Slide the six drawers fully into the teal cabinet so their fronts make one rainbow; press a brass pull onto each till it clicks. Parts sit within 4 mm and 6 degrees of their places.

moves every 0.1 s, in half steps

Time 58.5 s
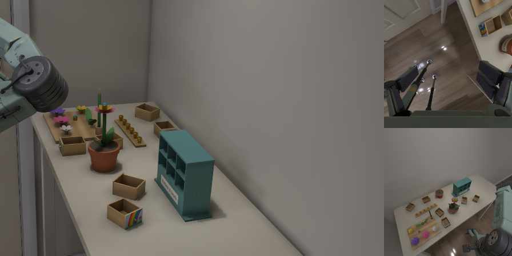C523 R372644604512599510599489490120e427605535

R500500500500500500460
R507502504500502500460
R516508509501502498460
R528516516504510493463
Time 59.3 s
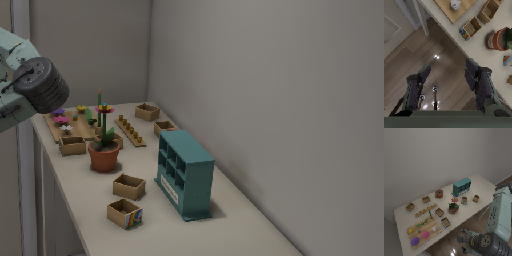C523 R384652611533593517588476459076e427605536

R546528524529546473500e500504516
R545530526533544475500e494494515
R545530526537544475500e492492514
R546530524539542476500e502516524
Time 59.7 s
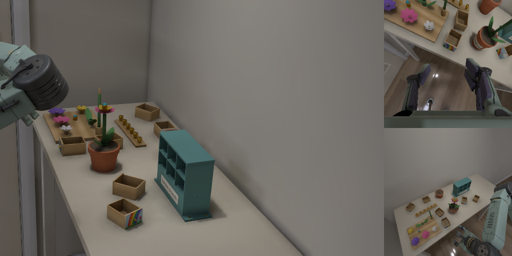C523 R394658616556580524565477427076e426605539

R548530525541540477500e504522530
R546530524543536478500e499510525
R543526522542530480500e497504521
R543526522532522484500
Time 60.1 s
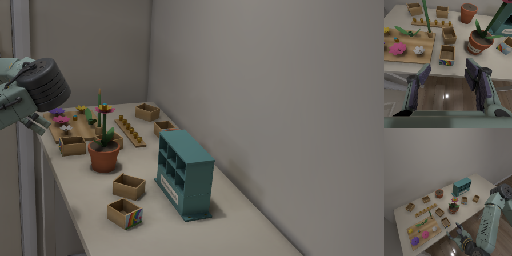C523 R404664621573562529542494409076e426608545

R544528523522514490500
R536524518512508495500
R522518510
R509510505
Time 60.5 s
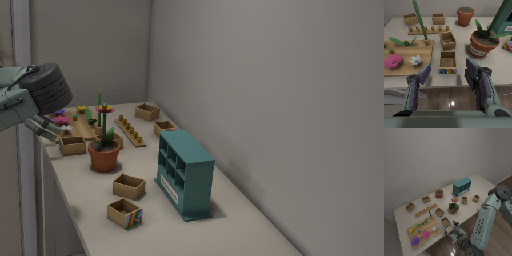C523 R411669625576557530536500407076e427611546

R503504502
hold
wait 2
R503508502
R508520502
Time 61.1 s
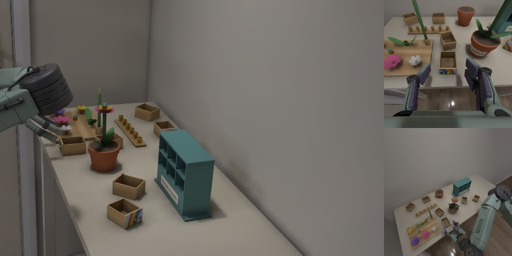C523 R411670625576557530537500407076e427611546

R515534506
R520542509500498500500
R521542508
R518534506500500500493
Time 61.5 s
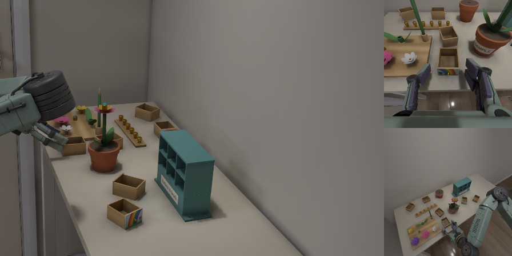C523 R415678627576557530537500407076e429615547

R510524503
R503514502500500500471
R502506501
R502502501
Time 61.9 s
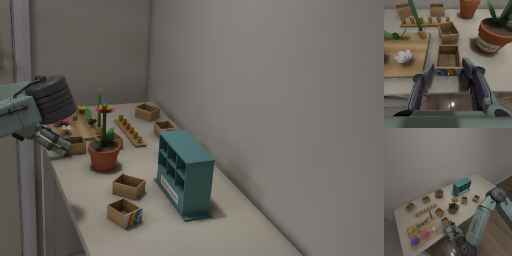C523 R417682627576557530537500407057e430617548

R502500501
hold
hold
hold
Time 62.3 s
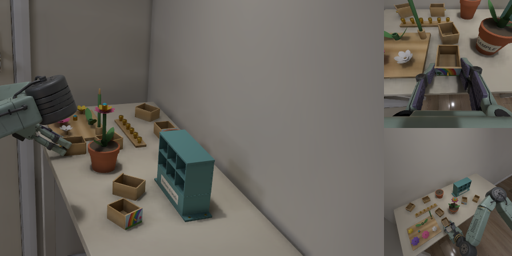C523 R417682628576557530537500407053e430617547

R500488496
R499472490
R498452471
R499436451
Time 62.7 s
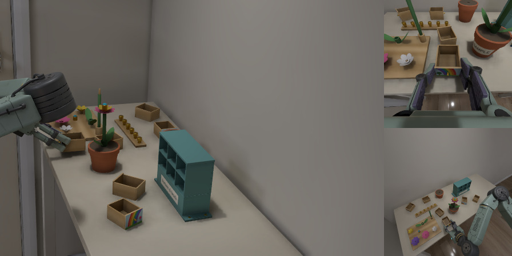C523 R416676624576558530537500407053e430614543

R497422433
R497412422500500500500
R500412417
R507414416
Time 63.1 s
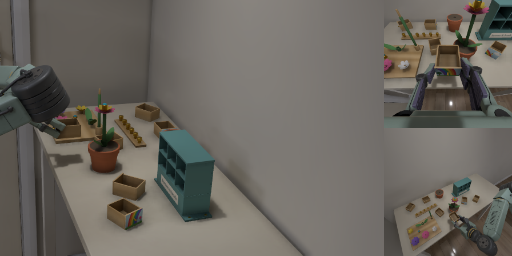C523 R416658608576558531538500408053e429606523

R517422415500500500500
R532426410
R554444411
R573460415
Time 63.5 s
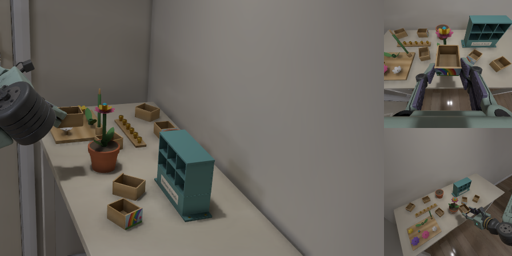C523 R423642590575558532538500408053e427608495

R586480420
R595496424501500498500
R600512428
R598524432
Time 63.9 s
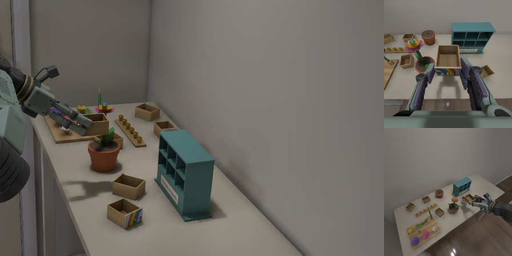C523 R442641573575558532539500408053e421625469

R594536434
R594546434498500499500
R586554439
R584560443
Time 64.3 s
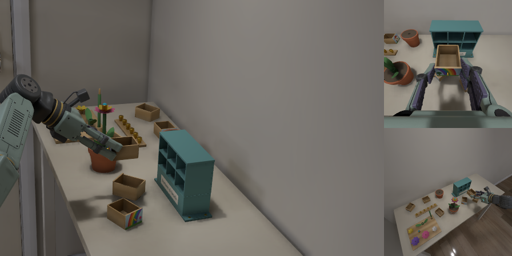C523 R463650559575558532539500408053e412642454

R580560447
R574560448
R561548459
R550538469
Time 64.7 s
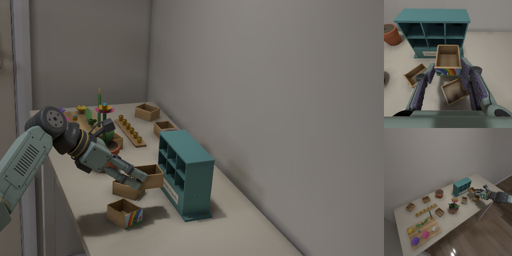C523 R478662548575557532539500408053e404655447

R536524482500500500500
R523514492
hold
hold
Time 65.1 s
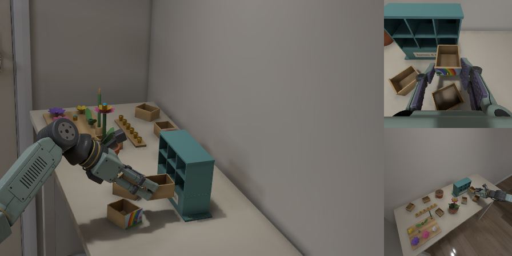C523 R484666546575557532539500408053e403658447

hold
R500500500
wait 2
R505500503
R510500506
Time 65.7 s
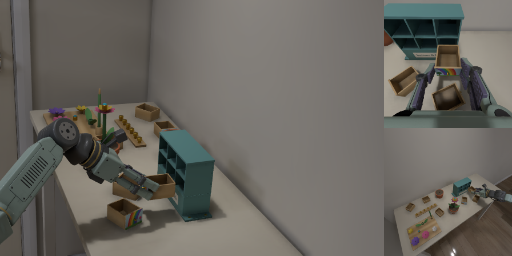C523 R485666546575557532539500408053e404657447

R517500510500498500500
R522500510
R522500510
R524500510
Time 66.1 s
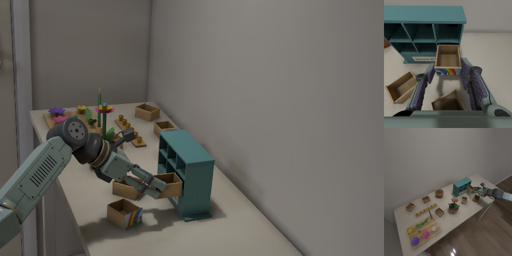C523 R489666548575558532540500408053e407657450

R530500513
R533502515
R533502515
R530500513
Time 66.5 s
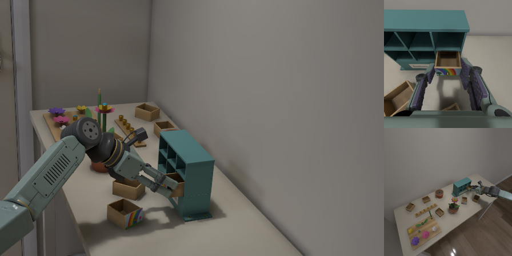C523 R496666552575558532540500408053e411657453

R522500510
R513500505
R505500503
hold
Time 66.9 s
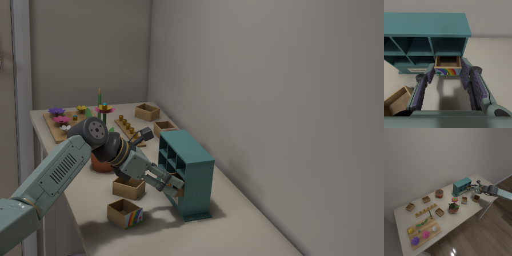C523 R499666553575557532540500408053e413657455

hold
hold
R500500500500500500511
R498502499
R497502498
